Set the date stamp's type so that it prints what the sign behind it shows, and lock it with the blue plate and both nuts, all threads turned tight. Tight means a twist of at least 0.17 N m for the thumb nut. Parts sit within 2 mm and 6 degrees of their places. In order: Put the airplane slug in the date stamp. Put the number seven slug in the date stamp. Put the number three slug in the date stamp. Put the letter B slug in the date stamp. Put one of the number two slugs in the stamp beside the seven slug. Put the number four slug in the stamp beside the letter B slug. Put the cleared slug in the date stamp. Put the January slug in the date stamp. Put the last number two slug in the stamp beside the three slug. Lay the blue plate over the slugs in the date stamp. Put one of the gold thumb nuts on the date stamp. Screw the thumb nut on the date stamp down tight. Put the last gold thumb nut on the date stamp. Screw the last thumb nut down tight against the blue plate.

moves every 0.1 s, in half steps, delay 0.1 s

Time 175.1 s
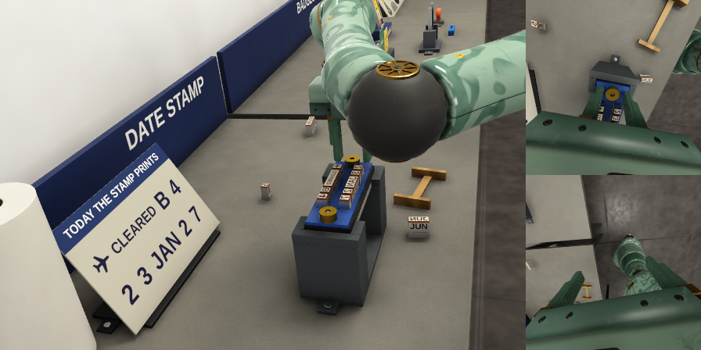C528 R638545535500600500598500481110e709504536 L524599442500600499598500479035e528550370

L500502500
hold
L504502498500506500500
L504502498500534500500
L504502498500566500500
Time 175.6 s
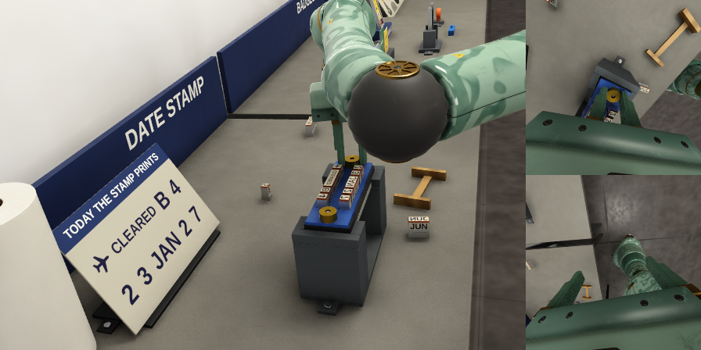C528 R638545535500600500598500481110e709504536 L524599442500600500599500489022e528550370

L504502498498594499500
L504502498500612497500
L504502498500618497500
L504502498500620497500
L504502498500620497500
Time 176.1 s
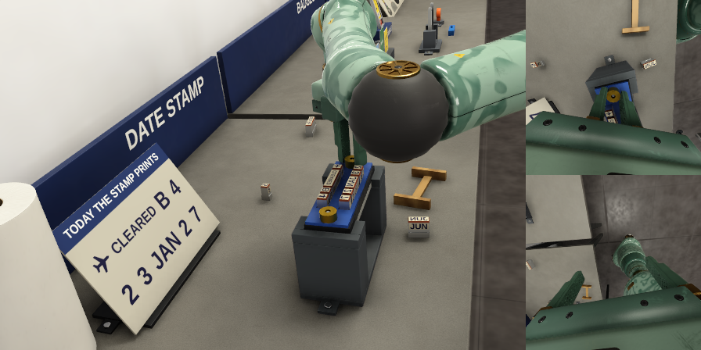C528 R638545535500600500598500481110e709504536 L524599442499600500550501414022e528550370

L504502498498620499500
L504502498498620499500
L504502498497620498500
L504502498497620498500
L504502498497622498500
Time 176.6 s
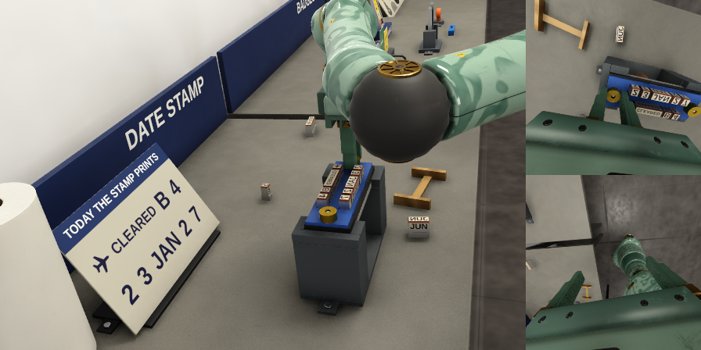C528 R638545535500600500598500481110e709504536 L524599442499600501446500416022e528550369

L504502498498622499500
L503502500498618499500
L503502500498602499500
L503502500498582499500
L504502501498550499500
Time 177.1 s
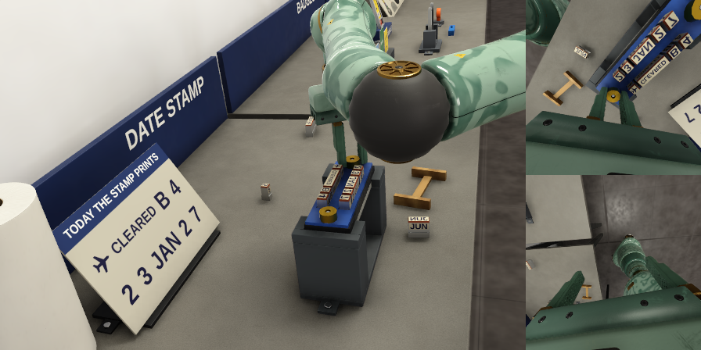C528 R638545535500600500598500481110e709504536 L524599442500600500400500501022e528550369

L506502499498520499500
hold
hold
L506502499498502499513
hold
